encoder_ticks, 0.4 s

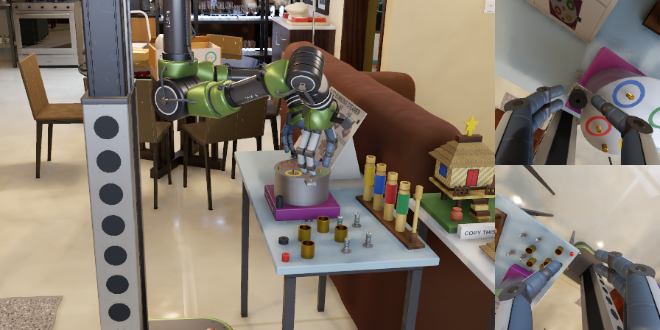R joints 37 -8 121 41 -103 111, 382 -363 1062, 0 0 -100, -71 -71 0, 50, tips 0 -34 145, 12 33 147, -12 33 147. L joints 3 -9 97 35 -73 110, 432 183 912, -2 4 -100, 48 -88 -5, 40, tips 0 29 145, 12 -28 147, -12 -28 146. Torso joints 821. Base. Camera 103 -1559 1501, 9 94 -34, 100 -9 1
2474,1958,3425,2511,878,3309,50,0,-34,145,12,33,147,-12,33,147,2081,1949,3153,2445,1214,3302,40,0,29,145,12,-28,147,-12,-28,146,821,0,0,2048

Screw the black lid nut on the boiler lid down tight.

2473,1958,3426,2510,878,3309,50,0,-34,145,12,33,147,-12,33,147,2055,1873,3219,2361,1347,3523,42,0,30,145,12,-28,146,-12,-29,146,821,0,0,2048
